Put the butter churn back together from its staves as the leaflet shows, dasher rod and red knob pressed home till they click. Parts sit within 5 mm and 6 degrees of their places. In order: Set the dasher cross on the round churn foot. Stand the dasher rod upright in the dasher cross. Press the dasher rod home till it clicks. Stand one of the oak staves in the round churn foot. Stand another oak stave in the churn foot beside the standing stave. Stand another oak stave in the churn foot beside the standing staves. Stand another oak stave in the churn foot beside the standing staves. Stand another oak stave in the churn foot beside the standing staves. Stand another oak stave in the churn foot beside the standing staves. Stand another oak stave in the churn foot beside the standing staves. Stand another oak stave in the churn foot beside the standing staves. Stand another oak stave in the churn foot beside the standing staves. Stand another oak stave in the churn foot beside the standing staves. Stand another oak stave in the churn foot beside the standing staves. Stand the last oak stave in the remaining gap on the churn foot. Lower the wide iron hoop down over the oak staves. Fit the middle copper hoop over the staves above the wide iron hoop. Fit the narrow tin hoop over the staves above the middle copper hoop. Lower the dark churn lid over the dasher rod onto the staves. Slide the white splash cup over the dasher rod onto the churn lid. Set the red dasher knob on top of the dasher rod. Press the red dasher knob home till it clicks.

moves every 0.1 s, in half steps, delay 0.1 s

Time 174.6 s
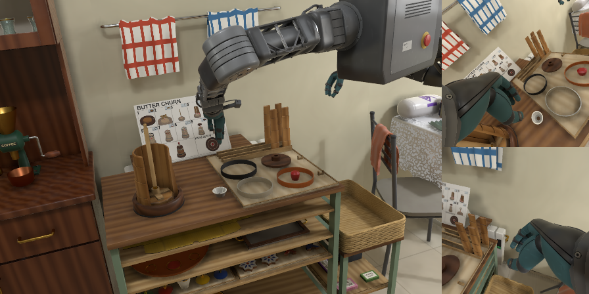C523 R613623671460591488471500596024t515528624i524566625m506566626r490541566e712598600 L490626566499600505501505400023t515472625i524434626m506434625r490460566e503538460

L557500606502492499500
L560500611502490499500e443520604
L562500617500490500500
L563500619500490500500
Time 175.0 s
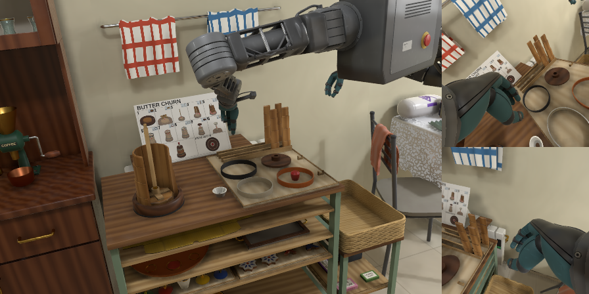C523 R613623671460591488471500596024t515528624i524566625m506566626r490541566e712598600 L504626590498600506508506400023t515472625i524434626m506434625r490460566e492542478

L563502619502490499500
L562502617502490499500e479532631
L562500617502490499500
L563498619500490500500
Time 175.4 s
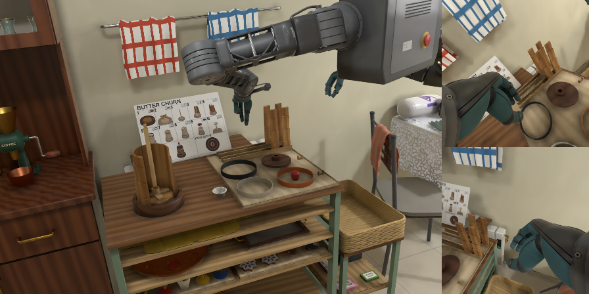C523 R613623671460591488471500596024t515528624i524566625m506566626r490541566e712598600 L515626610499600506514506401023t515472625i524434626m506434625r490460566e485549504

L565500618500490500500
L565500618503490501500e527528632
L562500617503490501500e536520628
L562500617503490501500e548518625
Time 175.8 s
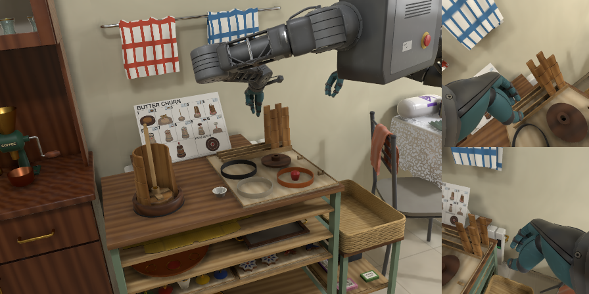C523 R613623671460591488471500596024t515528624i524566625m506566626r490541566e712598600 L529626637498600507522507403023t515472625i524434626m506434625r490460566e488555532

L562500617502490499500e558520618
L560498611502490499500e564518607
L555500600501492502500e566512596
L543498579501494502500
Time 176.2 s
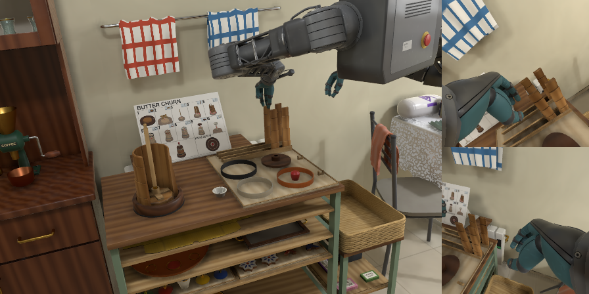C523 R613623671460591488471500596024t515528624i524566625m506566626r490541566e712598600 L541626658498600507528507404023t515472625i524434626m506434625r490460566e499559556

L530500559503496501500
L514500531
hold
L500500500500500500500
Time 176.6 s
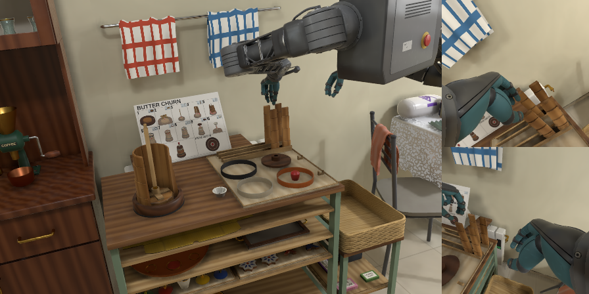C523 R613623671460591488471500596024t515528624i524566625m506566626r490541566e712598600 L548626670498600507531508405023t515472625i524434626m506434625r490460566e509560567

L499500498
hold
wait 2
L504522498500496500500
L507544497500494500500
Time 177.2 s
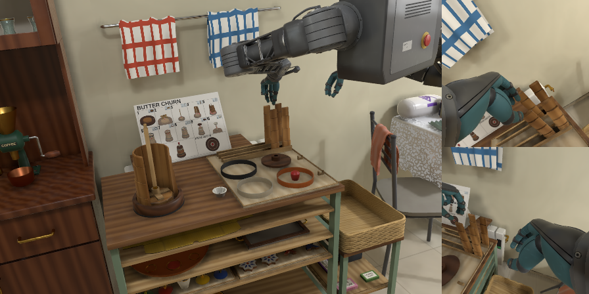C523 R613623671460591488471500596024t515528624i524566625m506566626r490541566e712598600 L547626670498600507531508405023t515472625i524434626m506434625r490460566e509560567

L509558496500494500500
L504554498e515520504
L500546500e512516503
L500532500
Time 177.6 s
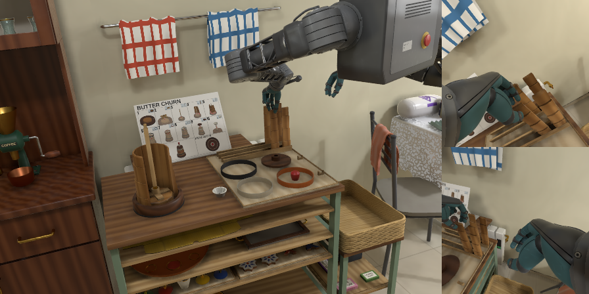C523 R613623671460591488471500596024t515528624i524566625m506566626r490541566e712598600 L549637670497600507534508406023t515472625i524434626m506434625r490460566e512565568

L502518499
hold
hold
hold
hold
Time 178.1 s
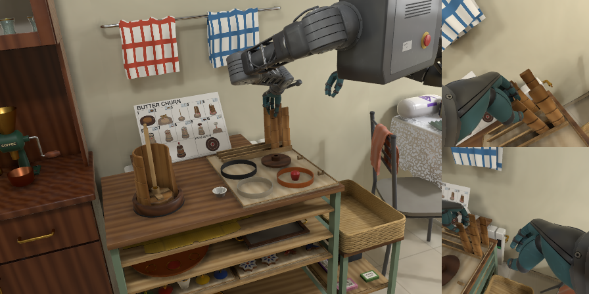C523 R613623671460591488471500596024t515528624i524566625m506566626r490541566e712598600 L549640670497600507534508406023t515472625i524434626m506434625r490460566e513567568

Lt500494500i500506500m500505500
hold
Lt500494500i500506500m500506500
Lt500495500i500506500m500506500
Lt500495500i500506500m500506500
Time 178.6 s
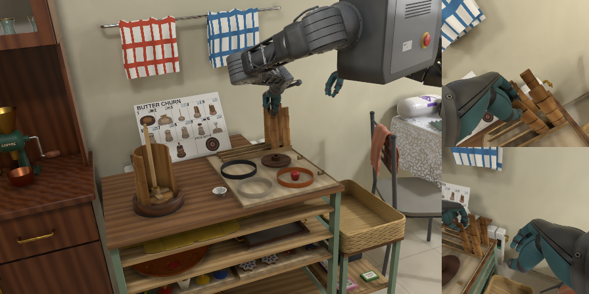C523 R613623671460591488471500596024t515528624i524566625m506566626r490541566e712598600 L549640670497600507534508406012t515467625i524440626m506440626r490460566e513567568

Lt500495500i500507500m500506500
Lt500498499i499502499m500501499
Lt501491497i498504498m500503498r500500499
Lt501483494i498507497m499506496r500500497
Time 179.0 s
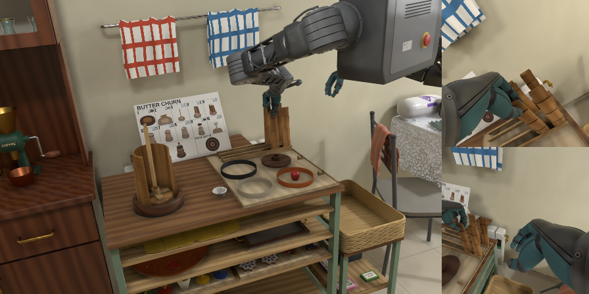C523 R613623671460591488471500596024t515528624i524566625m506566626r490541566e712598600 L549640670497600507534508406005t515465625i524445626m506444626r490460566e513567568

Lt502480492i498509496m499509495
L500486500r500500497
L500462500i498510496m500509496r500500497
L493442494
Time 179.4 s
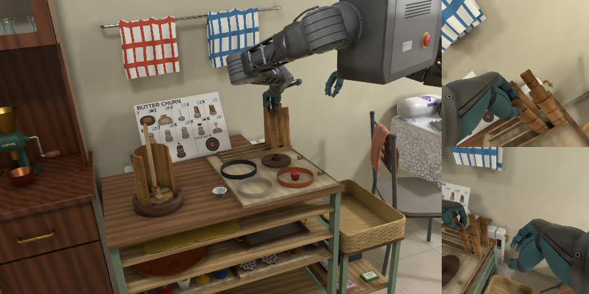C523 R613623671460591488471500596024t515528624i524566625m506566626r490541566e712598600 L549639670497600507534508406002t515462624i524445625m506444625r490460562e513567568

L484438483r500500497
L466450462500502500500e453470464
L445472439500504500500t502482493r500499497e441476441
L427488418500504500500e433480416
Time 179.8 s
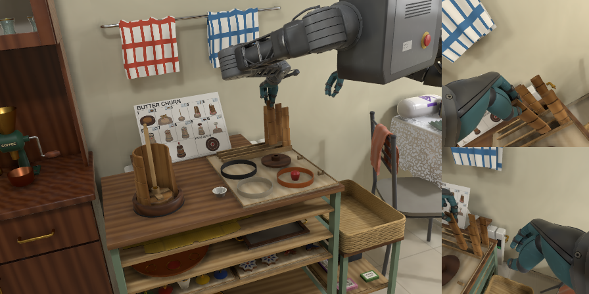C523 R613623671460591488470500596024t515528624i524566625m506566626r490541566e712598600 L544627665497600508534508406002t515462624i524445625m507444625r490459559e507562564

L417498405500504500500e432482399
L413498401500506500500r500499498e437476390
L410498400500506500500
L410496400500506500500
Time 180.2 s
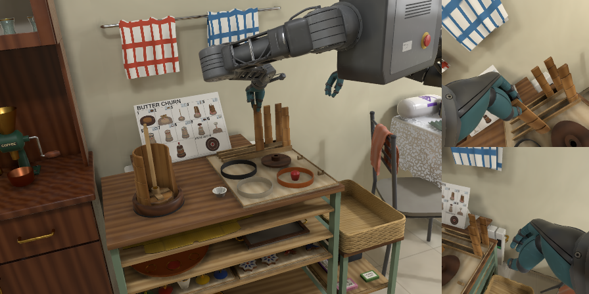C523 R613623671460591488471500596024t515528624i524566625m506566626r490541566e712598600 L527626646497600509530509405002t515463624i524445625m507444625r490458556e493558545

L413498401
L413498401500504500500e476468381
L411498401500506500500e485464382
L408496400500506500500e495464384
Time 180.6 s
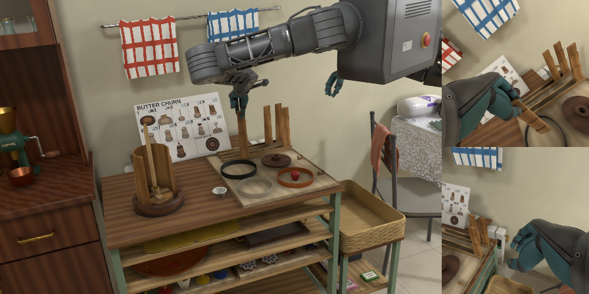C523 R613623671460591488470500596024t515528624i524566625m506566626r490541566e712598600 L509626626497600509527510404002t515462624i524445625m507444625r490458556e486553520

L410496400500506500500e505468387
L412496399e512464392
L410496400500504500500
L410496400500504500500
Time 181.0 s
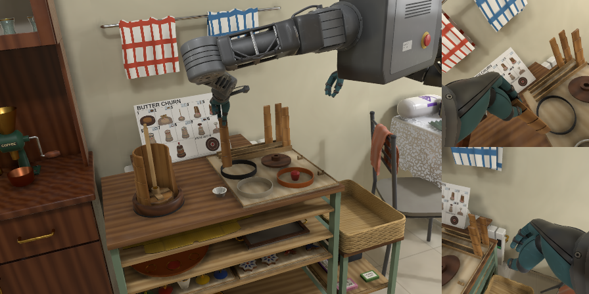C523 R613623671460591488470500596024t515528624i524566625m506566626r490541566e712598600 L493625608497600510523510403002t515462624i524445625m507444625r490458556e486546497

L410496400501506502500
L414496404
L417496410501504502500
L420498413500504500500
